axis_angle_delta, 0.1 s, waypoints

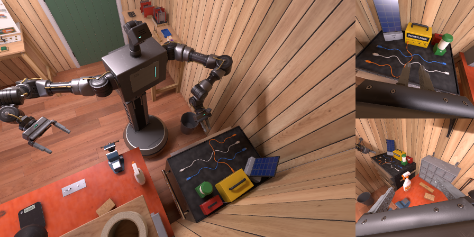R 263 -577 473, 81 39 -44, 53 -80 27, 110. L 614 147 238, 81 -11 -58, -16 -99 -4, 23. Base. Camera 792 -395 1280, -30 37 -88, 65 76 9

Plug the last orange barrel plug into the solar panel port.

right position: 0.0 0.0 0.0; rotation: -0.92 -0.09 -0.37 0.1
left position: 0.0 0.1 0.0
base: 3.9 0.4 13.2
